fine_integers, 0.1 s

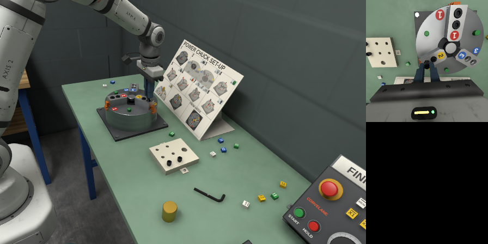R 585 136 1014, 0 0 -100, 1 100 0, 13. Base. Camera 146 -556 1474, 55 60 -58, 79 -61 12
58495,13634,101382,144,31370,34,1334,0,0,0

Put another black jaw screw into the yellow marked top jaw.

58533,13642,100964,143,31369,35,0,-7,0,0
